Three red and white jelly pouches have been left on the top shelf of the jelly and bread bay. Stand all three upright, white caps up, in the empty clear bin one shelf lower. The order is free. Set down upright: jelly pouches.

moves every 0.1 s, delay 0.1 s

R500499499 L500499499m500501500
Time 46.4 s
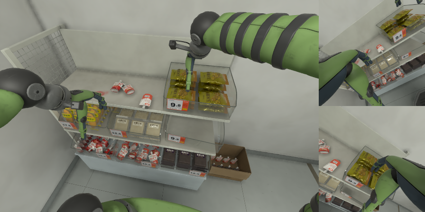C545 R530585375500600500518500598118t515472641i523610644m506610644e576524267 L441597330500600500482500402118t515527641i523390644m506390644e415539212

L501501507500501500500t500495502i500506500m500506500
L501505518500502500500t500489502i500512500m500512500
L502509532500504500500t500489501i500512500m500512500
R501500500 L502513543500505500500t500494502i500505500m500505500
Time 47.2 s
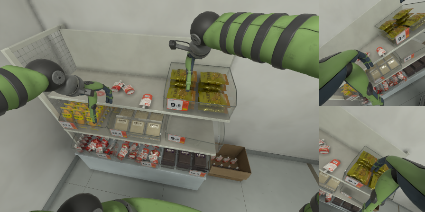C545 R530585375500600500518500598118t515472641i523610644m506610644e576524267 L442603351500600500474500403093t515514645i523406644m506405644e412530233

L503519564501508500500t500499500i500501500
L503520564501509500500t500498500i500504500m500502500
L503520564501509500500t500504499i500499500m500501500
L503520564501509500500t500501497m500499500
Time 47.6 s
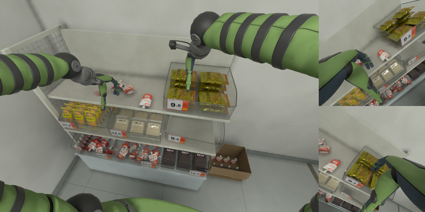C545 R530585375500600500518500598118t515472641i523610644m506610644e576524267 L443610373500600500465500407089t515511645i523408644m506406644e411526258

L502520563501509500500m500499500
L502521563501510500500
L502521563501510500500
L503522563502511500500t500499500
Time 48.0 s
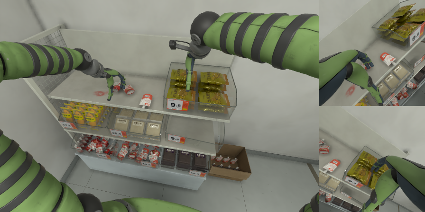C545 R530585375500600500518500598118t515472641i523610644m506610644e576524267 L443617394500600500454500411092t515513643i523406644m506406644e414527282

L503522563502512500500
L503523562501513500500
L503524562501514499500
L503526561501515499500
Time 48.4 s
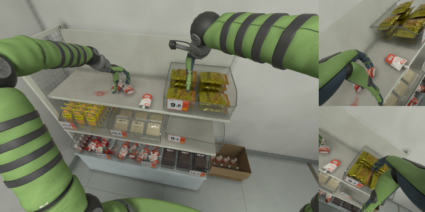C545 R530585375500600500518500598118t515472641i523610644m506610644e576524267 L444625416500600500442500418092t515512643i523406644m506406644e416534305

L503528559501517499500
L502529557501519499500
L502529548501520499500
L501526537502520499500
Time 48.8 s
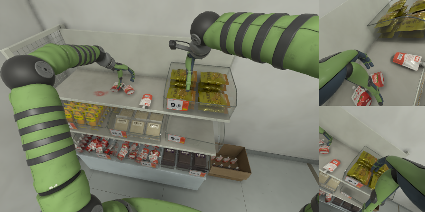C545 R530585375500600500518500598118t515472641i523610644m506610644e576524266 L445635436501600500427501432091t515512643i523406644m506405644e416550327

L501521523502518500500
L501515512501514500500
L501509504501509500500
hold
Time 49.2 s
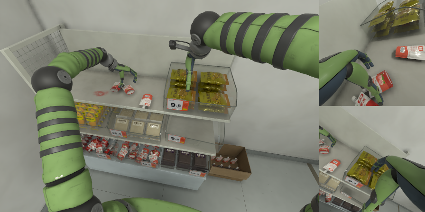C545 R530585375500600500518500598118t515472641i523610644m506610644e576524266 L445642444502600501415502448091t515512643i523406644m506406644e416565340

hold
hold
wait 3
L502497498
hold
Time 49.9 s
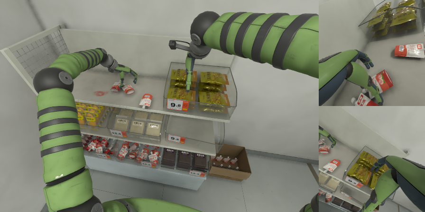C545 R530585375500600500518500598118t515472641i523610644m506610644e576524266 L445643444502600501414502450091t515512643i523406644m506406644e416567341

hold
hold
L501500498t500499500m500501500
L501507497m501500500
L502515497t500492503i500505500m500503500
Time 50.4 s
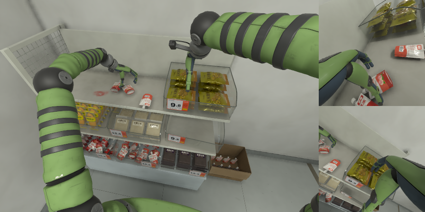C545 R530585375500600500518500598118t515472641i523610644m506610644e576524266 L445643444502600501414502450091t515512643i523406644m506406644e416566341

L502522497t500497500i500502500m500502500
L502524497t500497501i500502500
L501522498t500489503i499508500m500504500
L500517498t499500500i500501500m500501500
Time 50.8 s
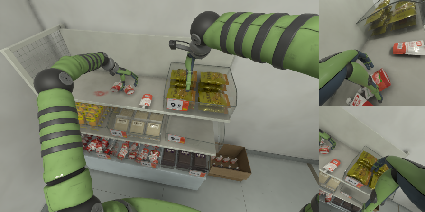C545 R530585375500600500518500598118t515472641i523610644m506610644e576524266 L445649444502600501414502450085t515508644i523409644m506408644e415568342

L500510498t500494501i500505500m500503500
Lt500508497i501497500m500501500
Lt500502499i500501500m500502500
L501499499t500504498i500497500m500499500
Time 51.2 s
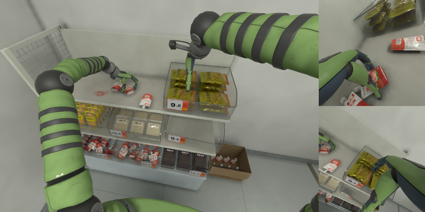C545 R530585375500600500518500598118t515472641i523610644m506610644e576524266 L445654443502600501414502450079t515505644i523413644m506411644e414570342

Lm500499500
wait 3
Rt500503501i500497500m500497500 Lt500497501i500503500m500503500
Rt500508502i500491500m500491500 Lt500491502i500509500m500509500
Rt500511502i500488500m500488500 Lt500488502i500512500m500512500
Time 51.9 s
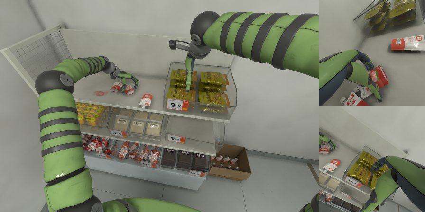C545 R530585375500600500518500598118t515473641i523609644m506610644e576524266 L445654443502600501414502450079t515506644i523411644m506411644e415570342

Rt500510503i500488500m500488500 Lt500489501i500512500m500512500
Rt500511500i500488500m500488500 Lt500489501i500512500m500512500
Rt500509500i500488500m500488500 Lt500488501i500512500m500512500
Rt500506499i500488500m500488500 Lt500496500i500502499m500502499
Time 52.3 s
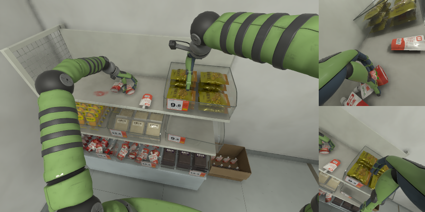C545 R530585375500600500518500598092t515487644i523593644m506594644e576524266 L445654443502600501414502450052t515493646i523426644m506425644e415570343

Rt500506501i500488500m500488500 Lt500494501i500504499m500502499
Rt500508498i500495500m500495500 Lt500494501i500505499m500503499
Rt500508499i500496500m500496500
Rt500507501
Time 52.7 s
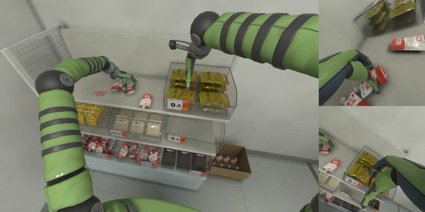C545 R530585375500600500518500598069t515496644i523579644m506580644e576524266 L445654443502600501414502450043t515488647i523430644m506429644e415570342

Rt500505501
Rt500501500
Rt500504501i500497500m500498500
R500499500501499501500t500502500i500500499m500499500
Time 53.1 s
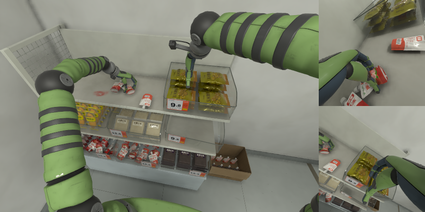C545 R530585375500600500518500598061t515501645i523577644m506578644e576524266 L445654443502600501414502450042t515488647i523431644m506430644e415570342

R495498508503497502500t500503501i500499500m500499500
R489496517506495504500t500501500i500502500m500501500 L501497498
R481493529510492507500 L502488497500501500500
R476490538513489509500 L503476494501504499500
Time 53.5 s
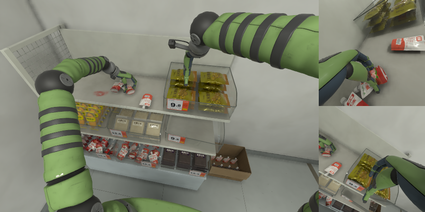C545 R527584379497600504514497599058t515504646i523577644m506577644e575524267 L445654443502600501414502450042t515488647i523431644m506430644e414570343

R473487544516487510500 L505465488504509497500
R473485546518487510500 L507459483506514496500
R474482546520487510500 L509460477508518495500
R475481545520488510500 L511463475509520494500
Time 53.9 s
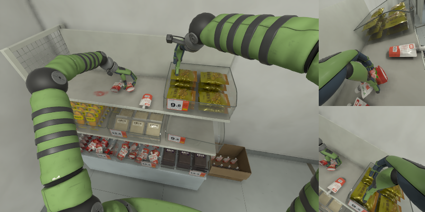C545 R517580394485597520501480598059t515504646i523578644m506578644e574526273 L447643440505600505409507459042t515487647i523432644m506430644e413565339

R477479543520488511500 L513467472509521494500
R478478541521489511500 L514469470508521494500
R479477538521489511500 L515469467508521494500
R481476535521489510500 L516470464508521494500
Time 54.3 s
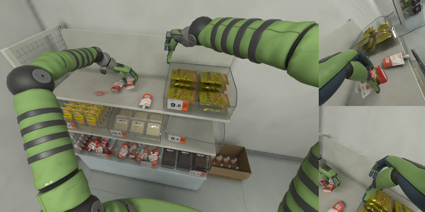C545 R508573410470588538492458590059t515504646i523578644m506578644e573528280 L452632431514598513403516483041t515487647i523432644m506430644e408560332

R482475532521489510500 L517471462509522494500
R484476529521489510500 L519472461509522494500t500495500
R485476525521488510500 L519473460509521494500
R486477522520488510500 L520474458508521494500
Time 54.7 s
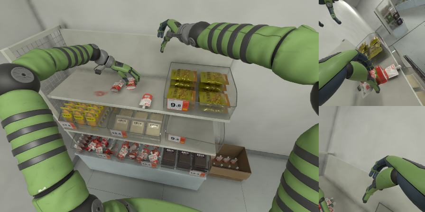C545 R501564422455573552487437577059t515504646i523578644m506578644e572532288 L458623420525595519403523510041t515487646i523432644m506429644e404555325

R487478517519487510500 L520474457508521494500i499503499m500503499
R488480513519487510500 L521475457508521494500t500495501
R489483508518485510500 L521476457508521493500
R490485503518484510500e509521526 L521478457508522494500
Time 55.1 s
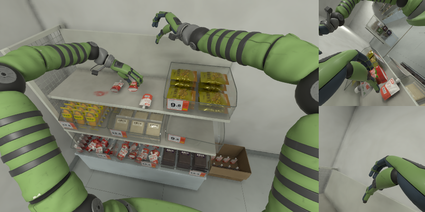C545 R495556429440555558485421559059t515504646i523578644m506578644e576538297 L465614406536591521410527535040t515486647i523433644m506430644e402549318

R491489499516483509500 L521479457508522494500
R491492494515482509500 L521481457508522494500
R492496489514481508500 L520482458508521494500
R494500485513480508500 L520483459509521494500
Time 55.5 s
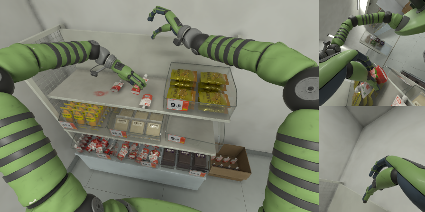C545 R491552429424537554484410540059t515504646i523578644m506578644e579544305 L473608392547586519424528559039t515485647i523433643m506430644e402545312

R495505481511478506500 L519484461509521494500
R498509478509477505500 L518486462508521494500
R499513474508476504500 L517488466508520494500
R502517472506476503500 L514490471507518495500
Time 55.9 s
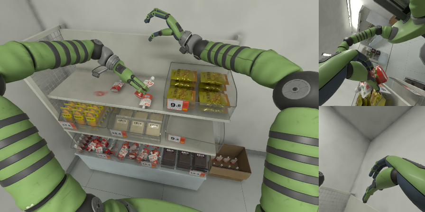C545 R488553422411526537482404524059t515504646i523578644m506578644e580551311 L479602379557581515443526578039t515485647i523433643m506430644e402542307

R504522470504475502500 L511492477506515496500
R507524468503475501500 L508494484504511497500
R510528468502475499500
R512530467501475498500 L503498495
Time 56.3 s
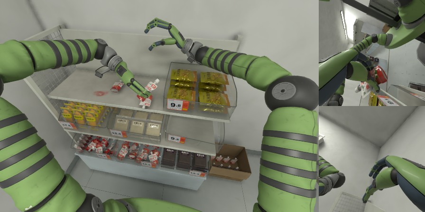C545 R489560411403522512479403513059t515504646i523578644m506578644e582558317 L483600372563577511458523588039t515485647i523433643m506430644e403541306

R515532466499475497500
R517533467498475496500
R520534467497476494500
R521534469496477493500
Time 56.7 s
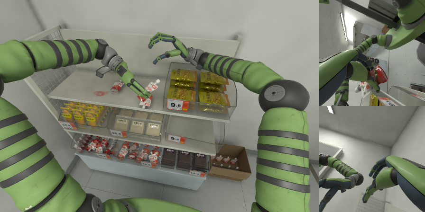C545 R494571399405526484473404507059t515504646i523578644m506578644e583564321 L484600371564577510459523588039t515485647i523433643m506430644e403541306

R522531472496479493500
R521528475496481494500
R519523479496484494500
R515518484497488495500
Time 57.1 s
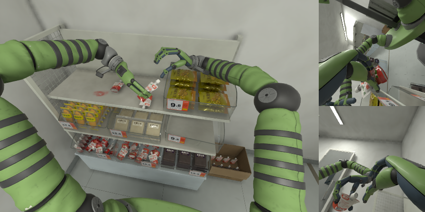C545 R501582389413531461465407504059t515504646i523578644m506578644e583568324 L484600371564577510459523588039t515485647i523433643m506430644e403541306

R510511489498492497500
R505505494
hold
hold
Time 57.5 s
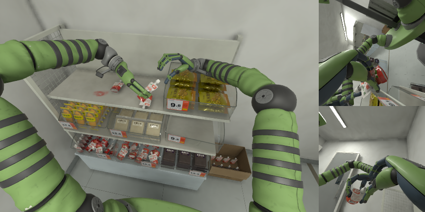C545 R505586385418533453461408503059t515504646i523578644m506578644e583571325 L484600371564577510459523588039t515485647i523433643m506430644e403541306

hold
hold
hold
R501498497
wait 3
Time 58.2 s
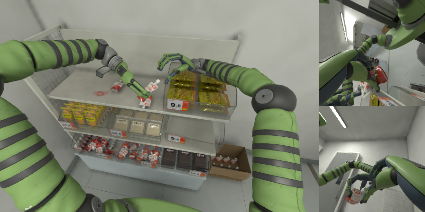C545 R505586385418533453461408503059t515504646i523578644m506578644e583571325 L484600371564577510459523588039t515485647i523433643m506430644e403541306

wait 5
R494504493499500502500t499502500i500498500m500498500
R488509489499499504500t499505500i500495500m500495500
R481514483498499505500m500495500
R477517481498499505500t500505500i500495500m500495500
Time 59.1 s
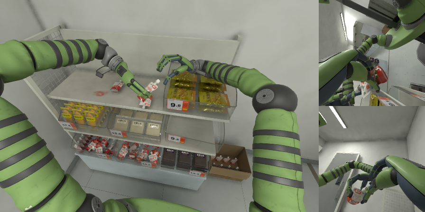C545 R502588383418531452463407503051t515508646i523574644m506574644e583570325 L483600371564577510459523588039t515485647i523433643m506430644e403541306

R476517480499499504500t500505500i500495500m500495500
R476517481499500503500t500505500i500495500m500495500
R480514484500500502500t500505500i500495500m500495500
R484511487t500505500i500495500m500495500
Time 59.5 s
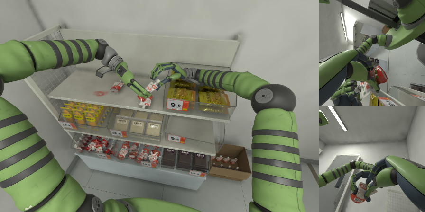C545 R495593377417526451467406505039t515515646i523569644m506569644e582570325 L484600371564577510459523588039t515485647i523433643m506430644e403541306

R490506492t500505500i500495500m500495500
Rt500505500i500495500m500495500
R499500497t500505500i500495500m500495500
Rt500505500i500495500m500495500
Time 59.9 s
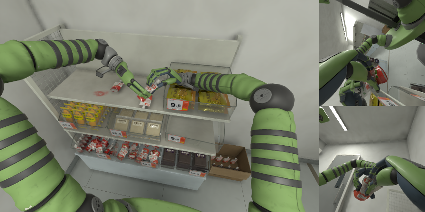C545 R491596375416526451468405505026t515521647i523562644m506562644e581570326 L484600371564577510459523588039t515485647i523433643m506430644e403541306

Rt500505500i500495500m500495500
Rt500505500i500495500m500495500
Rt500505500i500495500m500495500
Ri500495500m500494500
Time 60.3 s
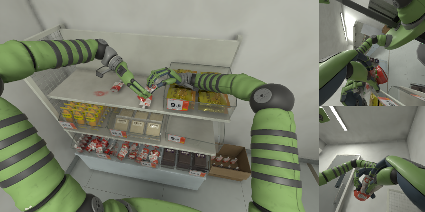C545 R491596374417526451468405505017t515525647i523556644m506556644e581570325 L483600371564577510459523588039t515485647i523433643m506430644e403541306

Rt500505500i500494500m500494500
Rt500501500i500494499m500494499
Ri500493499m500493499
Rt500501500i499493499m500493499
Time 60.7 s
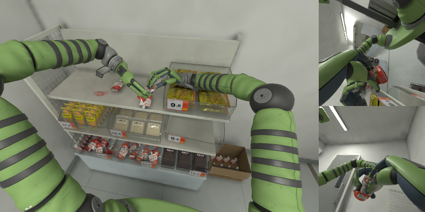C545 R491596374417526451468405505011t515525646i524551644m506550645e581570325 L484600371564577510459523588039t515485647i523433643m506430644e403541306

Rt500501500i499493499m500493499
Rt500501500i499493499m500493499
Rt500501500i499498499m500498499
Rt500506500i499496498m500498498
